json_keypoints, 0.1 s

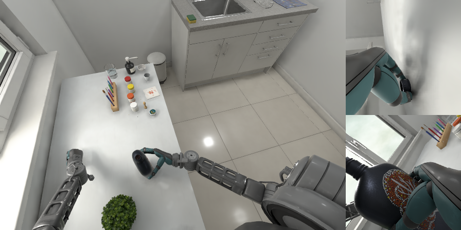R 403 -39 142, 13 99 -1, 99 -13 1, 96, tips 14 -12 122, 20 113 119, 3 112 122, -13 112 119. L 744 244 12, 55 60 -58, -74 67 0, 13, tips 15 -28 124, 15 -67 125, 6 -44 72, -10 -40 64. Base. Camera 210 -46 815, 38 -35 -85, -67 -74 0
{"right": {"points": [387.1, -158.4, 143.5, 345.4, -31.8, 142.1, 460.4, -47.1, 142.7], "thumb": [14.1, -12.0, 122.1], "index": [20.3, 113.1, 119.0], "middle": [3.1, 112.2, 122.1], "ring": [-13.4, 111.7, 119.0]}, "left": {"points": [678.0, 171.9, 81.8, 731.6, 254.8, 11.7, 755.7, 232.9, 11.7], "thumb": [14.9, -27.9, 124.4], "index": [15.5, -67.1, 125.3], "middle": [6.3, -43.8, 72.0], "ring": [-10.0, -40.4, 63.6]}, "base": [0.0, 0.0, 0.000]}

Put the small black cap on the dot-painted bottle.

{"right": {"points": [387.4, -158.4, 144.6, 346.4, -31.9, 143.0, 460.2, -47.1, 143.8], "thumb": [15.2, 26.0, 124.1], "index": [21.1, 91.0, 124.9], "middle": [4.2, 95.9, 124.6], "ring": [-12.5, 100.9, 122.0]}, "left": {"points": [678.3, 171.8, 82.0, 736.6, 250.4, 11.8, 751.4, 237.0, 11.9], "thumb": [15.9, -39.9, 121.4], "index": [16.5, -55.1, 122.3], "middle": [6.3, -43.8, 69.0], "ring": [-10.0, -40.4, 60.6]}, "base": [-0.1, -0.2, 0.000]}
